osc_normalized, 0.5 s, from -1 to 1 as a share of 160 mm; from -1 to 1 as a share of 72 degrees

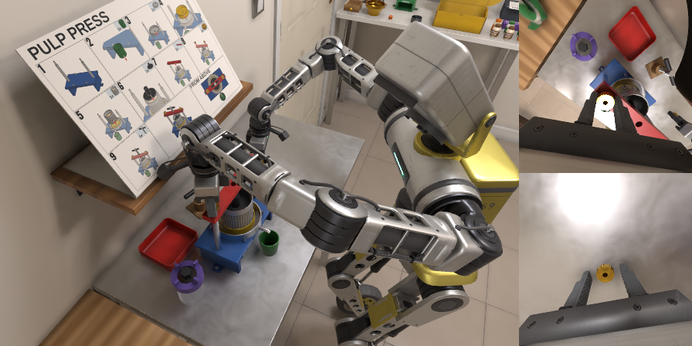R 428 -332 17, 0 0 -100, 21 98 0, 51. L 543 66 246, 0 0 -100, 5 -100 0, 29. Base. Camera 439 612 894, -1 -71 -71, -100 2 -1

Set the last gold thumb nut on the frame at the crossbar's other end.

[-0.006, 0.000, -0.001, 0.000, 0.000, 0.000, 0.67, 0.000, 0.000, 0.000, 0.000, 0.000, 0.000, 0.68, 0.000, 0.000, 0.000]
